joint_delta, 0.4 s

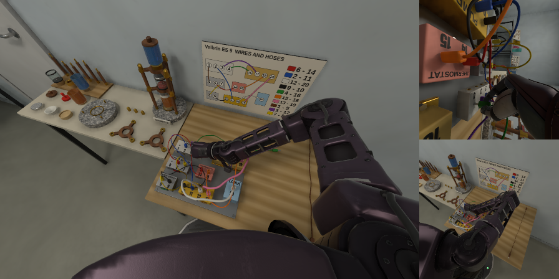R joints 75 31 -126 109 -19 -31 42, 448 15 68, 69 9 -72, -13 99 0, 1, tips 12 30 104, 16 48 106, 5 38 53, -9 36 47, -18 35 42. Torso joints 722. Base. Head -5 57. Camera 120 -7 649, 54 -4 -84, -8 -100 0

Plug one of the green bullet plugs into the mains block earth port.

R486503505486488509502499t503518493i501481492m500500500r500499500l500500500 B500500500 E499500
